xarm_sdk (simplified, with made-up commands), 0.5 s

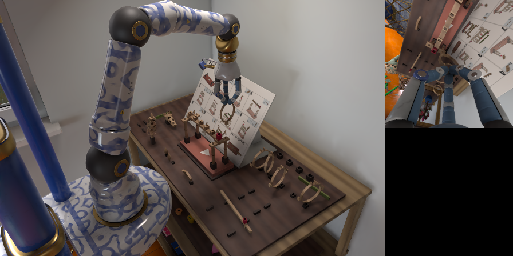R 521 34 301, 1 0 -100, 99 -11 1, 2, tips 0 -9 146, 8 4 146, -8 4 147. Base. Camera -122 -633 833, 48 66 -57, 78 -62 -6
arm.set_servo_cartesian([521.2, 34.5, 301.0, 179.6, -0.2, 83.7])
arm.set_gripper_position(12)
arm.move_thumb(0.0, -9.1, 145.9)
arm.move_index(8.0, 4.2, 146.3)
arm.move_middle(-7.9, 4.0, 146.5)
base.move(0.0, 0.0, 0.0)

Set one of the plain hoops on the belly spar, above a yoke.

arm.set_servo_cartesian([499.8, 159.6, 301.4, 179.9, -0.6, 82.9])
arm.set_gripper_position(0)
arm.move_thumb(0.0, -4.4, 143.4)
arm.move_index(1.4, 1.1, 143.2)
arm.move_middle(-1.7, 0.9, 143.4)
base.move(0.0, 0.1, 0.0)
